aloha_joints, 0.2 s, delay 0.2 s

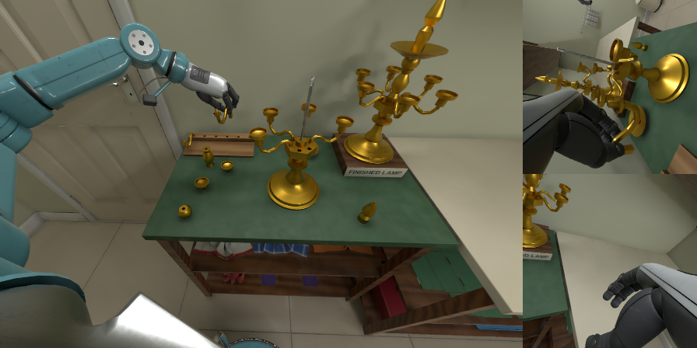R joints 126 76 -83 127 80 -95 75, 455 -332 295, 5 12 -99, 91 -41 0, 52, tips 15 13 124, 24 80 125, 6 80 125. L joints 99 72 -77 94 115 -52 -70, 588 339 226, 53 0 -85, -23 96 -14, 2, tips 15 -38 124, 23 -55 126, 6 -56 125. Torso joints 234. Base. Camera 172 34 488, 63 30 -72, 43 -90 0
[1.726, 1.254, -1.348, 1.636, 2.003, -0.914, -1.220, 0.03, 0.015, -0.038, 0.124, 0.023, -0.055, 0.126, 0.006, -0.056, 0.125, 2.201, 1.322, -1.450, 2.220, 1.391, -1.658, 1.311, 0.55, 0.015, 0.013, 0.124, 0.024, 0.080, 0.125, 0.006, 0.080, 0.125, 0.234, 0.000, 0.000, 0.000]

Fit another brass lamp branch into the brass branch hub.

[1.886, 1.172, -1.387, 1.804, 1.947, -0.931, -0.892, 0.00, 0.017, -0.051, 0.120, 0.022, -0.048, 0.123, 0.006, -0.051, 0.123, 2.198, 1.323, -1.451, 2.222, 1.389, -1.655, 1.312, 0.54, 0.015, 0.013, 0.124, 0.024, 0.081, 0.125, 0.006, 0.080, 0.125, 0.235, 0.000, 0.000, 0.000]
